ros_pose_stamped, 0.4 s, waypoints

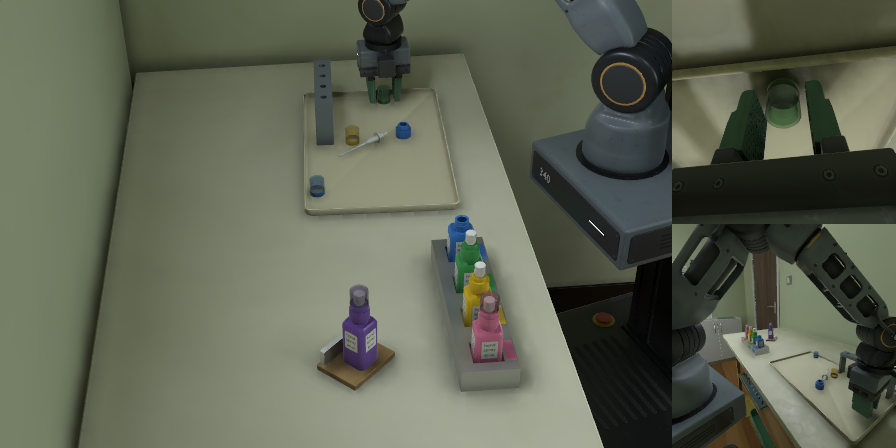R 351 -374 26, -1 0 -100, -97 26 1, 36. Base. Camera 1086 1373 1082, -27 -76 -58, -93 36 -3
pose: {position: {x: 0.3509, y: -0.3741, z: 0.0259}, orientation: {x: 0.609, y: -0.793, z: -0.003, w: 0.002}}
gripper: {position: 0.0359}
base: {forward: 0.0000, left: 0.0000, turn_left: 0.000}

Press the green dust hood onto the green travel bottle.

pose: {position: {x: 0.3508, y: -0.3742, z: 0.0255}, orientation: {x: 0.607, y: -0.794, z: -0.002, w: 0.001}}
gripper: {position: 0.0019}
